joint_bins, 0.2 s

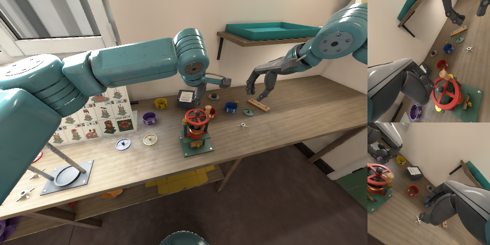R joints 129 58 -106 107 86 -64 37, 546 -256 285, 0 0 -100, 97 25 0, 28, tips 15 25 124, 24 69 125, 6 68 125. L joints 107 8 -84 88 63 -82 66, 545 -54 248, 1 2 -100, -96 27 0, 0, tips 23 -46 81, 17 -52 126, 6 -44 76. Torso joints 266. Base. Head 0 45. Camera 166 0 523, 71 0 -71, 0 -100 0

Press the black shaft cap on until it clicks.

128 128 128 128 128 128 128 76 128 128 128 128 128 128 128 128 128 125 137 127 146 112 135 142 1 126 129 128 128 131 127 128 128 128 128 128 128 128 128 128
